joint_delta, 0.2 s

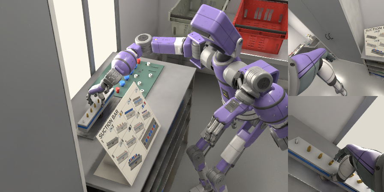R joints 109 54 -90 87 47 -78 90, 609 -367 875, 1 1 -100, 64 -77 0, 46, tips 15 16 124, 24 78 125, 7 78 125, -10 43 56. L joints 114 69 -26 102 80 -115 23, 434 388 1221, 0 0 -100, -100 0 0, 96, tips 15 12 123, 21 -106 124, 4 -106 125, -13 -107 122. Torso joints 394. Base. Camera 1072 984 2033, -38 -69 -62, -87 49 0

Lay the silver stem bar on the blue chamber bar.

R500500501501500500500486t501519496i499490498m499490497r500499501 L499501500501501500500500 B500500500
